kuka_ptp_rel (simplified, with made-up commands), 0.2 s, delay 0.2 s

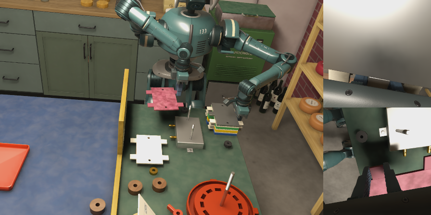R joints 130 18 -123 111 -57 63 159, 380 -51 151, 1 1 -100, 100 8 1, 25. L joints 80 59 -93 113 -100 82 145, 412 253 12, 0 0 -100, -100 0 0, 26. Torso joints 383. Base. Camera 1625 -255 989, -80 9 -60, 3 99 11

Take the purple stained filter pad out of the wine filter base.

R: PTP_REL {A1 -0.08, A2 2.60, A3 -2.64, A4 4.29, A5 -3.42, A6 -2.25, A7 0.88}
R: GRIP(16.6)
L: GRIP(16.3)
